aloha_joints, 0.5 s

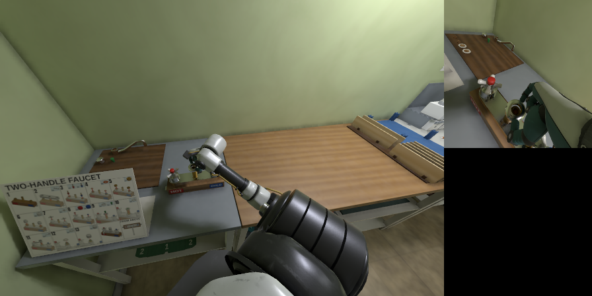R joints 4 32 119 28 -80 33, 461 -324 137, 5 22 -97, 97 -23 0, 25, tips 17 20 106, 16 75 108, 6 45 65, -10 42 58, -22 41 52. Torso joints 440. Base. Head -48 42. Camera 48 -67 689, 50 -55 -67, -74 -67 0
[0.071, 0.562, 2.078, 0.491, -1.396, 0.575, 0.26, 0.017, 0.020, 0.106, 0.016, 0.075, 0.108, 0.006, 0.045, 0.065, -0.010, 0.042, 0.058, -0.022, 0.041, 0.052, 0.440, 0.000, 0.000, 0.000, -0.837, 0.733]

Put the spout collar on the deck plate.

[0.069, 0.559, 2.066, 0.490, -1.385, 0.569, 0.10, 0.017, 0.023, 0.106, 0.017, 0.071, 0.106, 0.006, 0.045, 0.065, -0.010, 0.042, 0.058, -0.021, 0.041, 0.053, 0.440, 0.000, 0.000, 0.000, -0.835, 0.733]
